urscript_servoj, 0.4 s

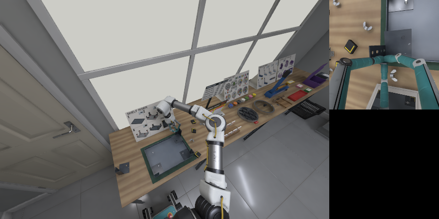R joints 127 40 -130 75 -75 100 146, 574 -358 113, -26 -33 -91, 46 78 -42, 0, tips 0 -4 198, 4 2 199, -6 4 199. Torso joints 239. Base. Camera 175 -43 956, 59 -29 -75, -44 -90 0
servoj([2.2244, 0.7028, -2.2702, 1.3107, -1.3069, 1.7442, 2.5439])
rq_move(255)
set_thumb([0.000, -0.004, 0.198])
set_index([0.004, 0.002, 0.199])
set_middle([-0.006, 0.004, 0.199])
set_torso([0.239])
set_base([0.000, 0.000, 0.0000])

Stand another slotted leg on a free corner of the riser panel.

servoj([2.2037, 0.7018, -2.2691, 1.2864, -1.2960, 1.7338, 2.5633])
rq_move(201)
set_thumb([0.000, 0.017, 0.189])
set_index([-0.025, -0.014, 0.182])
set_middle([0.024, -0.014, 0.183])
set_base([0.000, 0.000, 0.0002])
